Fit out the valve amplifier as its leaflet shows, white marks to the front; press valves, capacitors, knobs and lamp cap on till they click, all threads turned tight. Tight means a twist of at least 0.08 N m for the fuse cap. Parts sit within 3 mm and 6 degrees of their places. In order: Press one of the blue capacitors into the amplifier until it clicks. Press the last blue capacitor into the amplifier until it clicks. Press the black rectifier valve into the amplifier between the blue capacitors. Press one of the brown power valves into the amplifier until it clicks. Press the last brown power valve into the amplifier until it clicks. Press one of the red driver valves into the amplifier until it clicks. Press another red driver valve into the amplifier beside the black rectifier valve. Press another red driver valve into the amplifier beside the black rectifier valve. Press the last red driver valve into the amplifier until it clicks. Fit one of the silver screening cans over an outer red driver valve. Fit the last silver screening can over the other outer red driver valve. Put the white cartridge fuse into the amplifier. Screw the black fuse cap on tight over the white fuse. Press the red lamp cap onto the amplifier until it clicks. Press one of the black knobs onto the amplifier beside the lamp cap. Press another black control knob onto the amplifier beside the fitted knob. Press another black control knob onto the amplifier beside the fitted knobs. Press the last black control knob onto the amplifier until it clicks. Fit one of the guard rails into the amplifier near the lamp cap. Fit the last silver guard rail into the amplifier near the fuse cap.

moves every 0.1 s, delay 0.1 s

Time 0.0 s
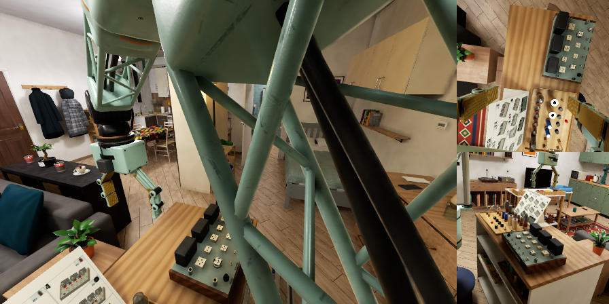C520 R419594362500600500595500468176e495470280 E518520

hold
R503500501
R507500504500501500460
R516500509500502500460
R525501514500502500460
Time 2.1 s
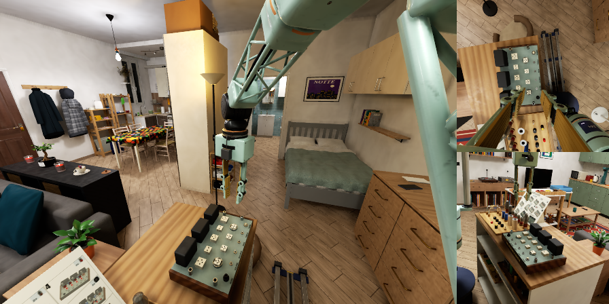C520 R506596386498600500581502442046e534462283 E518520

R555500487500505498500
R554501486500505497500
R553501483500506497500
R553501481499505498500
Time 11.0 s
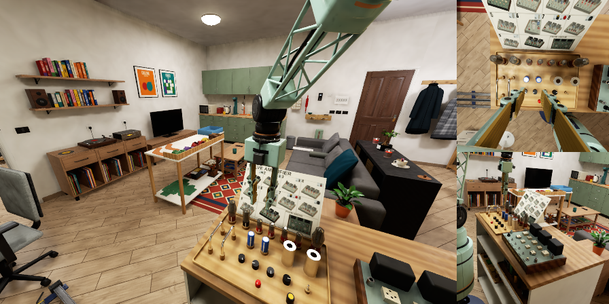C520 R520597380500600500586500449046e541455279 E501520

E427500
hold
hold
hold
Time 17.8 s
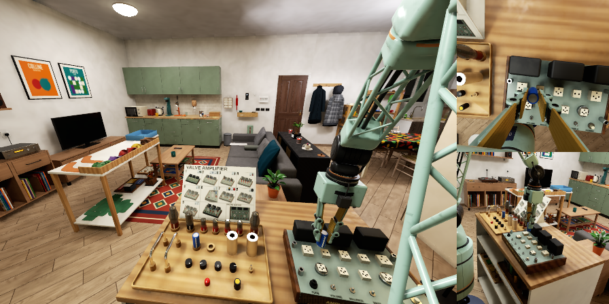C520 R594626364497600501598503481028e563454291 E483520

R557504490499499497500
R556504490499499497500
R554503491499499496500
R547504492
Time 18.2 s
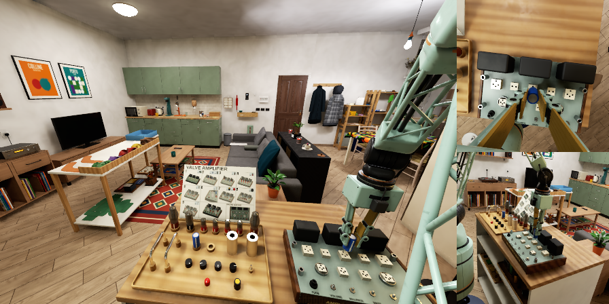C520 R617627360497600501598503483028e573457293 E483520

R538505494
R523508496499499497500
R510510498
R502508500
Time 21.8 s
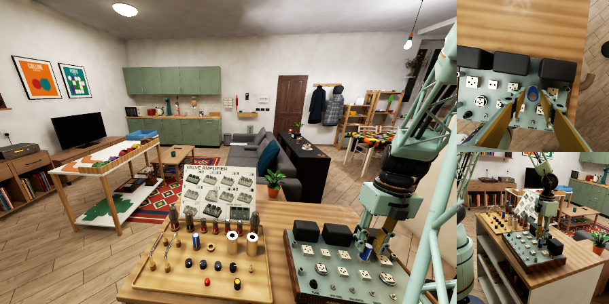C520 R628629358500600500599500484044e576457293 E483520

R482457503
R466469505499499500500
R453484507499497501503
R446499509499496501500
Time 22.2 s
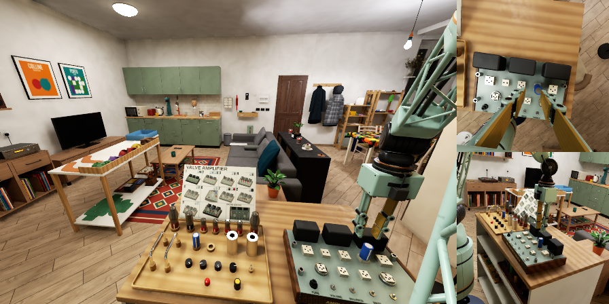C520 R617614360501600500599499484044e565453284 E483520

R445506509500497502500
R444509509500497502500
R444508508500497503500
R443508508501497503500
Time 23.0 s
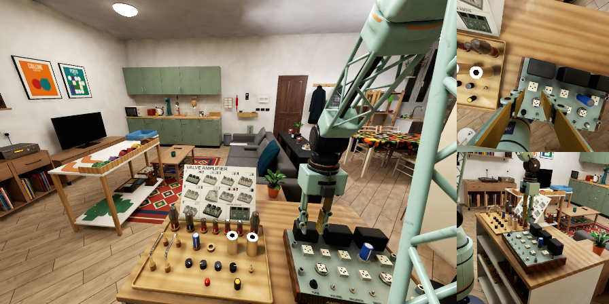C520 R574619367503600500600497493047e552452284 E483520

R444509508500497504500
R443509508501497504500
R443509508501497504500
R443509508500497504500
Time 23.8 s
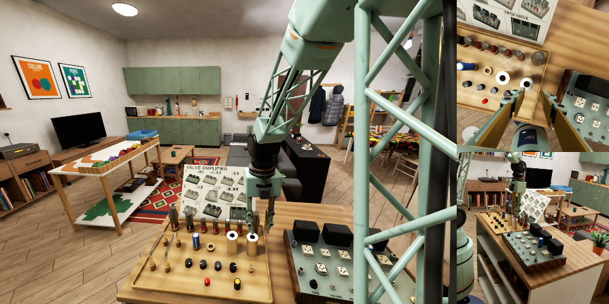C520 R526625375503600500600497501047e537455295 E483520

R444509509500497503500
R443509508501497504500
R443509508500497504500
R444509508500497503500
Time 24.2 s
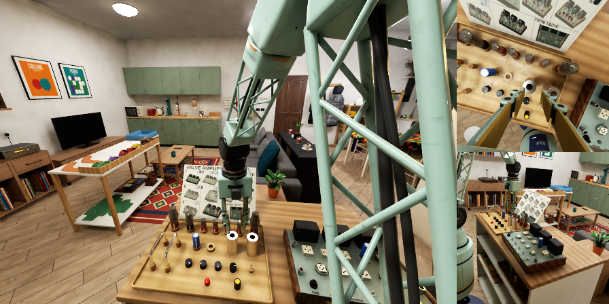C520 R503629379503600500600497506047e527458302 E483520

R443509509500497503500
R444509508500496503500
R446508508
R452509507500498503500
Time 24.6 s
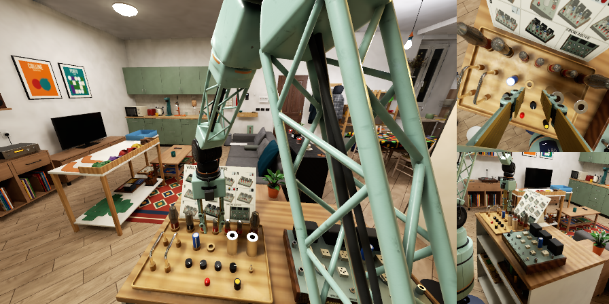C520 R479632382503600500599497510047e515462310 E483520

R462509505500498503500
R477511503
R491511502501499503500
R498508501
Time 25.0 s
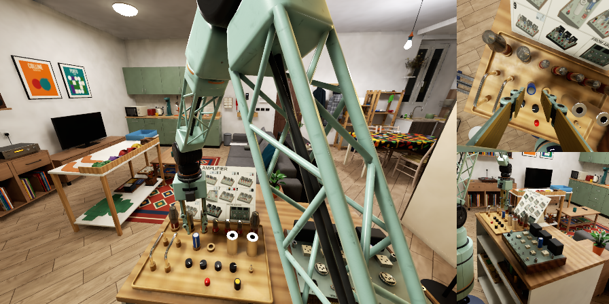C520 R464635385503600499599498513047e505466315 E483520

hold
hold
hold
R500505500
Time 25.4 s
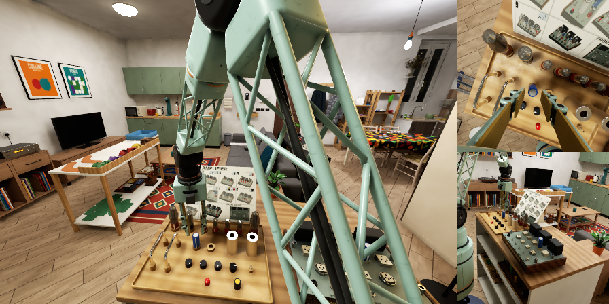C520 R463637385500600500599500513047e505467316 E483520

R500512500
R500521500
R500526500
R500523500
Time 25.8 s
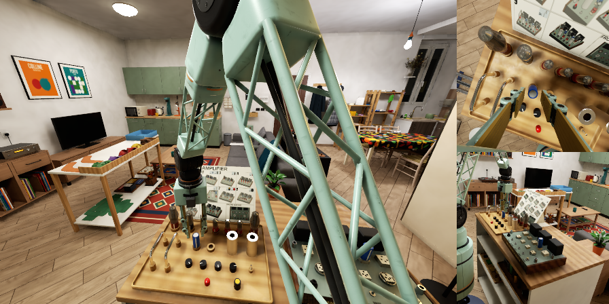C520 R463642385500600500599500513047e504469319 E483520

R500515500
R500506500
hold
hold
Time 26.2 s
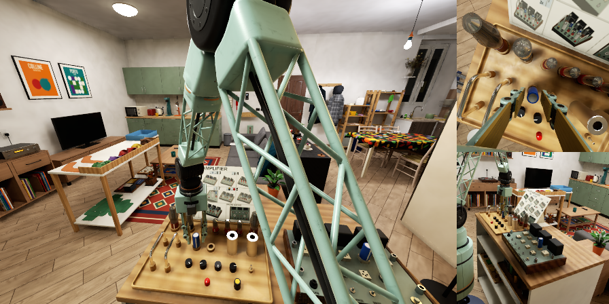C520 R463649385500600500599500513047e501471323 E483520

R500500499500500500460
R500500500500500500460
R500500500500500500460
R500500500500500500460
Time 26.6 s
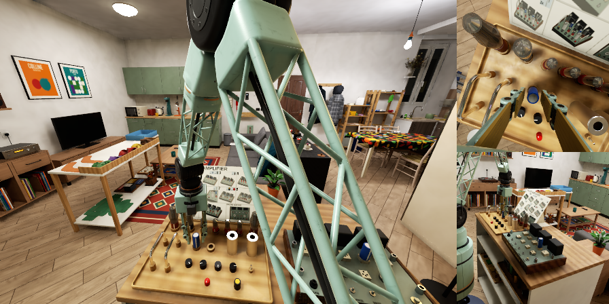C520 R463649385500600500599500513045e501471323 E483520

R500500500500500500468
hold
hold
hold
R500495500
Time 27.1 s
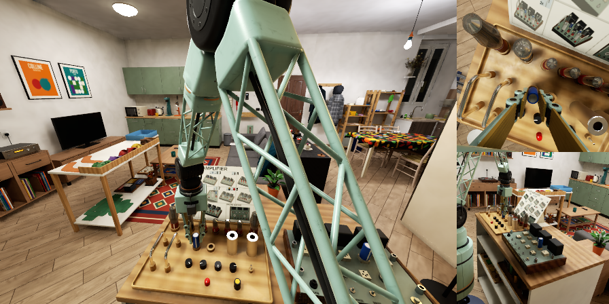C520 R463649385500600500599500513028e501471323 E483520

R500488500
R501476499
R503466499
R510456499
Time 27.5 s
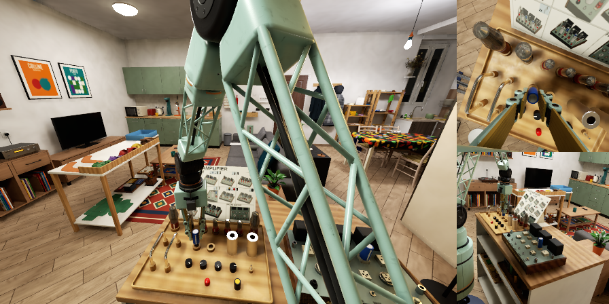C520 R464642385500600500599500513028e503469319 E483520

R519453498
R533460495499502500500
R545471493499504500500
R553485492499504499500
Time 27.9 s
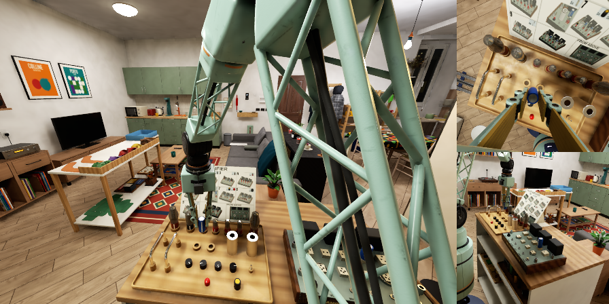C520 R474624383499600501599501512028e514461307 E483520

R557494492499504498500
R558501492499504497500
R558502491499504497500
R557502491499504497500
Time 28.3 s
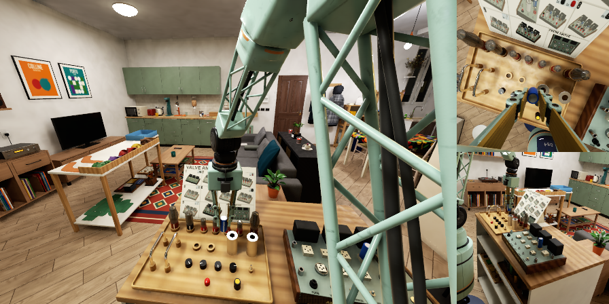C520 R497622380497600500600503506028e527456299 E483520

R558502491500504497500
R558502492500504497500
R558502491500504497500
R558503491499504496500
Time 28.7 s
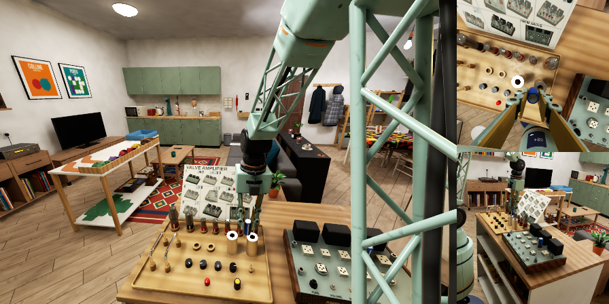C520 R521622376497600501600503500028e536454294 E483520

R558502491499504496500
R558502492499504496500
R558502491499504497500
R558503491500504497500
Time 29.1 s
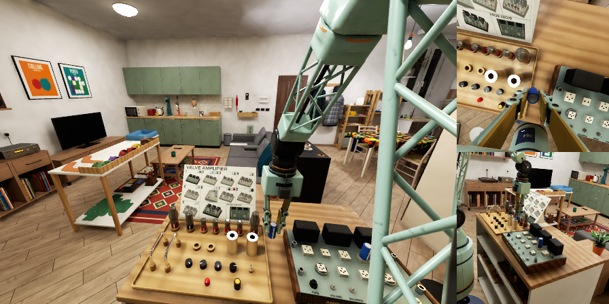C520 R545623372497600500600503495028e544453290 E483520

R558502491500504496500
R558502491499504496500
R558502491499504496500
R558503491499504496500
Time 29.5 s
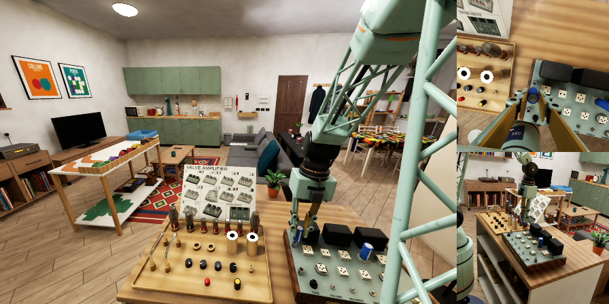C520 R570624368496600501599504489028e552453289 E483520

R555504492499504496500
R546509493499504496500
R535515494
R520516497499501496500
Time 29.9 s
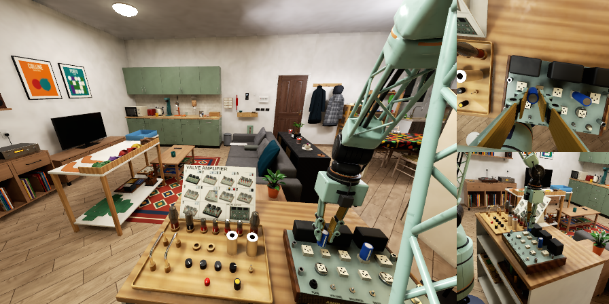C520 R592627364497600501599503483028e562455292 E483520

R508513499
R501508500
R500503500
hold
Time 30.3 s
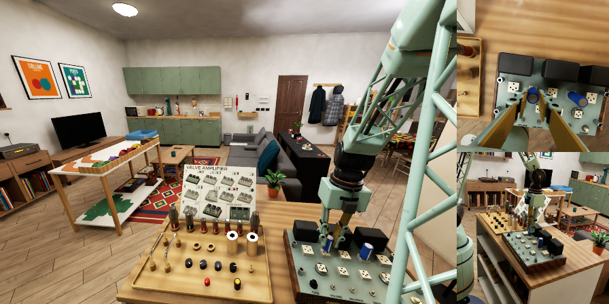C520 R594631364500600500599500483028e563456295 E483520

hold
R500501500
R500503500
R500505500500499500500
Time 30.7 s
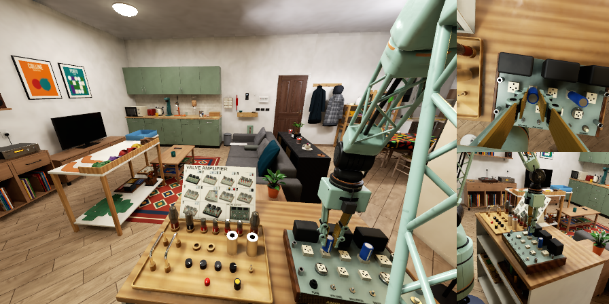C520 R594631364500600500599500483028e563456295 E483520

R500506500
R500505500
R500505500
R500506500
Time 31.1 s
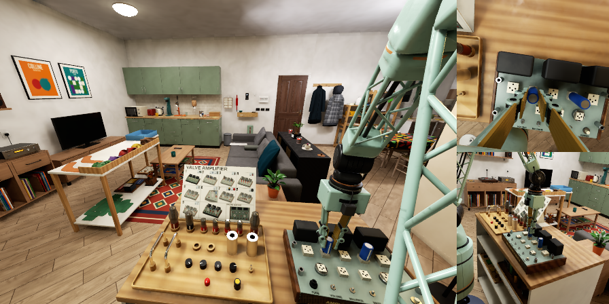C520 R594633364500600500599500484028e564456297 E483520

R500507500
R500507500
R500508500
R500510500
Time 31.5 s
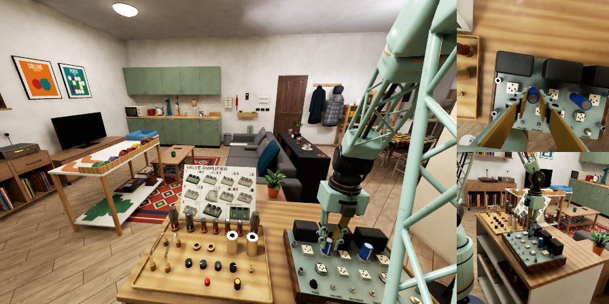C520 R594634364500600500599500484028e565457298 E483520

R500511500
R500508500
hold
hold
R500505500
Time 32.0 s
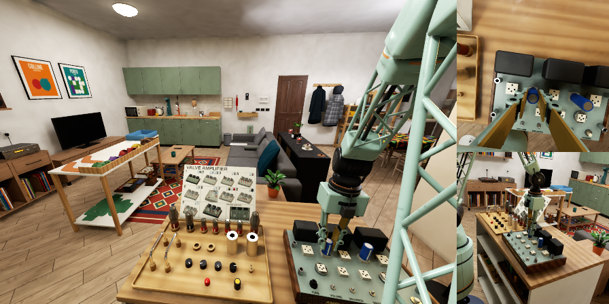C520 R594635364500600500599500484028e565457299 E483520

R500502500500500500515
R500501500
hold
hold
hold
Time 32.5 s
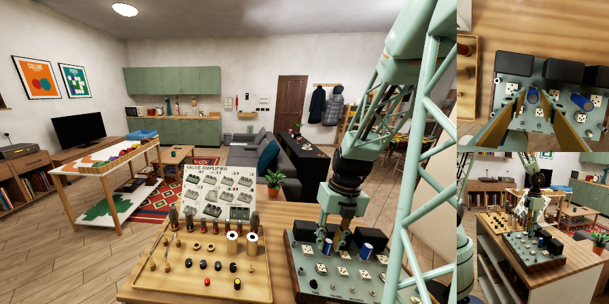C520 R594636364500600500599500484044e565457299 E483520

hold
R500495500
R500488500
R499476500
R497467500
